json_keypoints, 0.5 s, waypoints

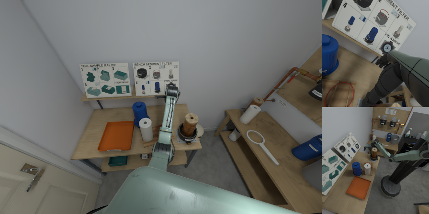R 164 -703 395, 1 0 -100, 17 -99 0, 115, tips 19 -13 147, 27 125 149, 5 125 150, -16 126 146. Base. Head -75 46. Camera 52 -78 1020, 19 -67 -72, -96 -27 0
{"arm": {"points": [162.9, -702.4, 515.2, 152.1, -636.2, 394.9, 175.0, -769.5, 395.5], "thumb": [19.5, -13.4, 147.3], "index": [27.3, 125.2, 148.9], "middle": [5.0, 125.5, 149.9], "ring": [-16.5, 125.8, 145.8]}, "base": [0.0, 0.0, 0.000], "head": [-1.301, 0.801]}

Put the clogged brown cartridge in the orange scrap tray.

{"arm": {"points": [-5.7, -695.0, 497.4, -10.5, -628.1, 377.2, -0.1, -762.4, 377.5], "thumb": [19.5, -13.5, 147.7], "index": [27.2, 124.6, 149.4], "middle": [5.1, 125.5, 149.9], "ring": [-16.4, 125.5, 145.8]}, "head": [-1.298, 0.802]}
